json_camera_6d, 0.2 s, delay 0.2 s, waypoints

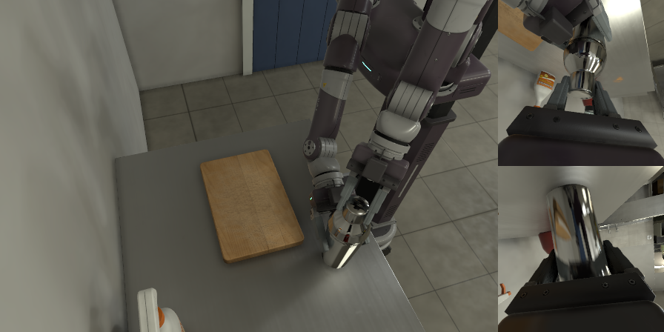R 207 166 805, 18 93 -33, 98 -15 11, 80. L 204 85 711, -32 88 34, 84 43 -33, 44. Camera 823, 0 -62 -79
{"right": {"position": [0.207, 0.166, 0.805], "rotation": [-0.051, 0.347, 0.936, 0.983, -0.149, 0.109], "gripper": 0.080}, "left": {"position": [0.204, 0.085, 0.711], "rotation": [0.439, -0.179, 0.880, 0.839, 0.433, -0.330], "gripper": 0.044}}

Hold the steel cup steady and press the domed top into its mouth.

{"right": {"position": [0.207, 0.166, 0.805], "rotation": [-0.053, 0.352, 0.934, 0.984, -0.144, 0.110], "gripper": 0.071}, "left": {"position": [0.204, 0.090, 0.718], "rotation": [0.448, -0.186, 0.874, 0.836, 0.433, -0.336], "gripper": 0.034}}
